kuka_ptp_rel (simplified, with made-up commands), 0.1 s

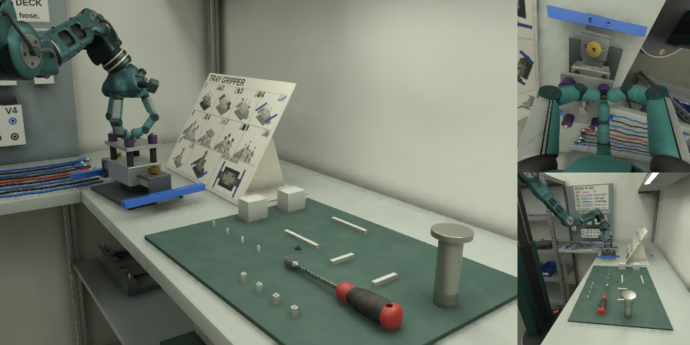R joints -47 30 75 -33 -83 -125, 464 327 148, -1 0 -100, -98 19 1, 13, tips 0 -15 136, 13 7 136, -13 7 136. Torso joints 844. Base. Camera 112 -756 361, 52 81 -26, 84 -54 0

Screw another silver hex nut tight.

PTP_REL {A1 0.33, A2 -0.48, A3 0.97, A4 1.78, A5 1.24, A6 -4.09}
GRIP(13.1)
